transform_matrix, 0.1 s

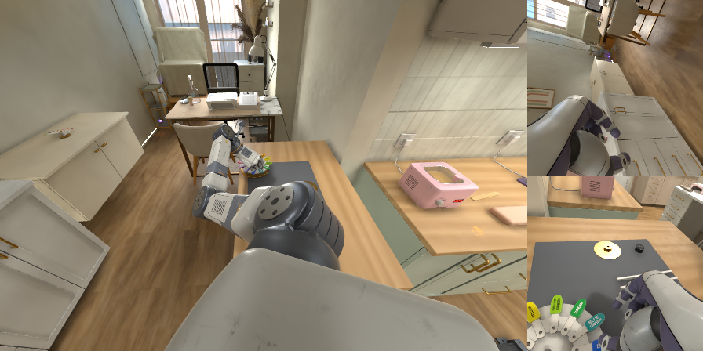R 304 -711 102, -8 -39 -92, -96 26 -3, 22, tips 15 21 125, 15 73 125, 7 43 73, -10 40 65, -22 40 58. L 480 339 324, 55 15 -82, -35 93 -6, 12, tips 15 -28 125, 16 -66 126, 7 -43 74, -10 -40 66, -22 -39 59. Base. Head -73 42. Camera 75 -80 640, 22 -71 -67, -96 -29 0
right matrix: -0.253 -0.964 -0.077 0.304 -0.882 0.263 -0.391 -0.711 0.397 -0.031 -0.917 0.102; gripper: 0.022; thumb: 0.015 0.021 0.125; index: 0.015 0.073 0.125; middle: 0.007 0.043 0.073; ring: -0.010 0.040 0.065; little: -0.022 0.040 0.058
left matrix: -0.759 -0.350 0.549 0.480 -0.323 0.934 0.149 0.339 -0.565 -0.064 -0.822 0.324; gripper: 0.012; thumb: 0.015 -0.028 0.125; index: 0.016 -0.066 0.126; middle: 0.007 -0.043 0.074; ring: -0.010 -0.040 0.066; little: -0.022 -0.039 0.059
base: 0.000 0.000 0.000
head: -1.272 0.733

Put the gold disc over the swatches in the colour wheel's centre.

right matrix: -0.233 -0.969 -0.080 0.249 -0.889 0.246 -0.387 -0.715 0.394 -0.019 -0.919 0.103; gripper: 0.023; thumb: 0.015 0.020 0.124; index: 0.014 0.074 0.125; middle: 0.007 0.043 0.075
left matrix: -0.759 -0.350 0.549 0.480 -0.323 0.934 0.149 0.339 -0.566 -0.064 -0.822 0.324; thumb: 0.015 -0.027 0.125; index: 0.015 -0.066 0.126; ring: -0.010 -0.040 0.065; little: -0.021 -0.039 0.059
head: -1.269 0.733
